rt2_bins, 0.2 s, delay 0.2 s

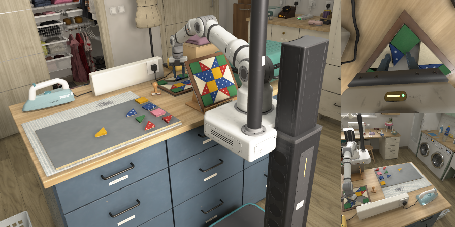R 781 -113 22, 0 0 -100, -70 -71 0, 45. Base. Camera -754 918 683, 76 -47 -45, -55 -83 -8

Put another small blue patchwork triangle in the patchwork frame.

0 128 128 137 128 128 128 152 128 128 128
